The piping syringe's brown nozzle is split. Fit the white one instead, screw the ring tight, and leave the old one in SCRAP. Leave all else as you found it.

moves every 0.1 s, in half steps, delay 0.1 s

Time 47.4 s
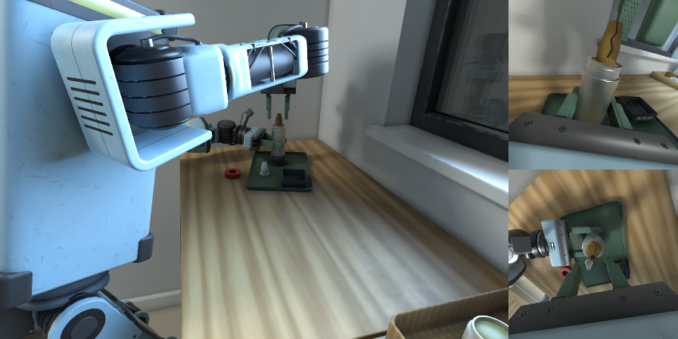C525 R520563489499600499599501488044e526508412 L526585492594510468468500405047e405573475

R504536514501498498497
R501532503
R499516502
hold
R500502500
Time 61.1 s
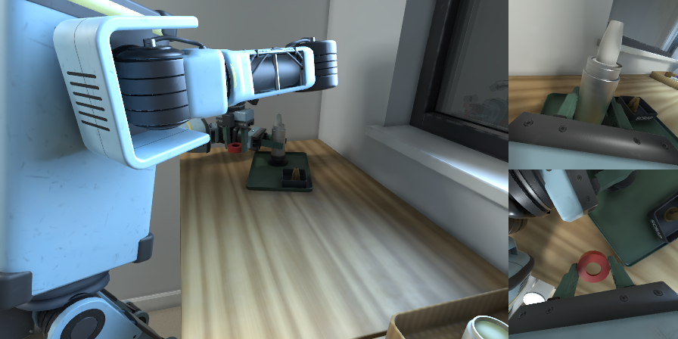C525 R486583469500600501586500449053e531513407 L526585492594510468468500405047e405573475

R571414541498480499500
R582430550500476500500
R589446558500472500500
R590470564500470500500
R589490565499470497500
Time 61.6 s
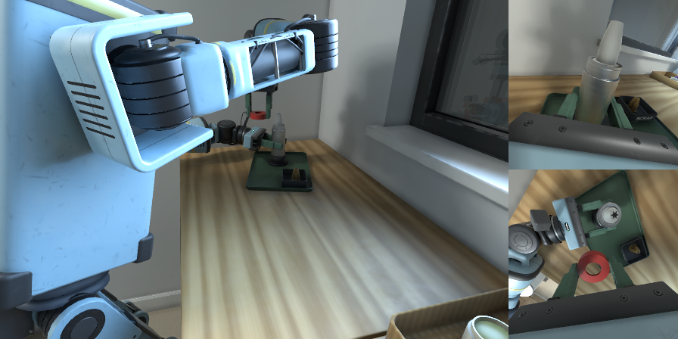C525 R506558481499600500595501470053e529505408 L526585492594510468468500405047e405573475

R568518551499474497500
R539540532501482498500
R519550515
R506546506501498498500
R501528503
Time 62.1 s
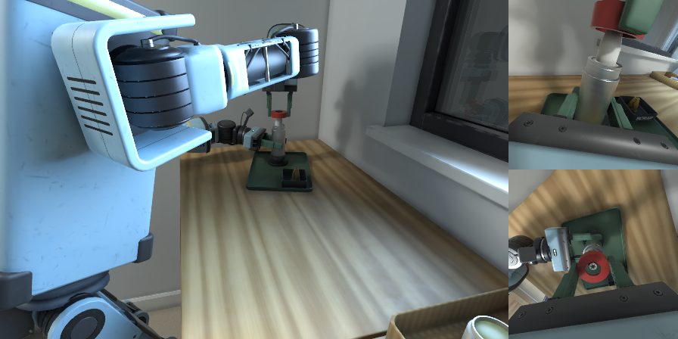C525 R521563492499600499599501488053e522510416 L526585492594510468468500405047e405573475

hold
R500502500
hold
hold
hold
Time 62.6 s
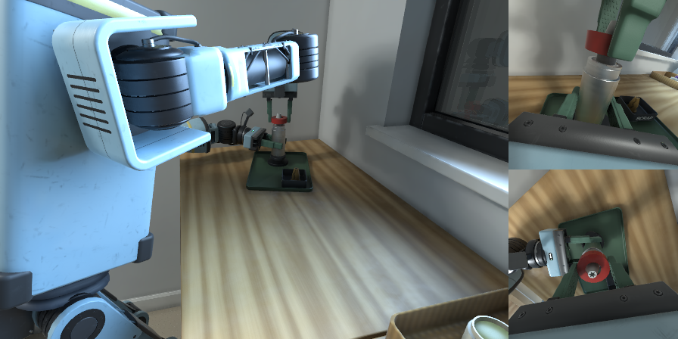C525 R521567493500600500599500489053e522511416 L526585492594510468468500405047e405573475

R497508501
R497516501
R497518501
R500514500500502500500
R500508500500520500500
R502510501500542500500e498496499
